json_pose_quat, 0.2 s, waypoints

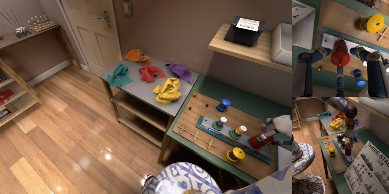R 469 -150 140, 0 1 -100, 20 98 1, 57, tips 0 -36 146, 32 18 147, -32 18 147. Base. Camera 4 192 682, 53 34 -78, 54 -84 0
{"arm": {"position": [0.469, -0.150, 0.140], "rotation": [0.000, -0.102, -0.995, -0.003], "gripper": 0.057, "thumb": [0.000, -0.036, 0.146], "index": [0.032, 0.018, 0.147], "middle": [-0.032, 0.018, 0.147]}, "base": [0.000, 0.000, 0.000]}

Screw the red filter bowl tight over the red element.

{"arm": {"rotation": [-0.001, 0.291, -0.957, -0.005], "gripper": 0.052, "thumb": [0.000, -0.033, 0.146], "index": [0.028, 0.017, 0.147], "middle": [-0.029, 0.017, 0.147]}, "base": [0.000, 0.000, 0.001]}
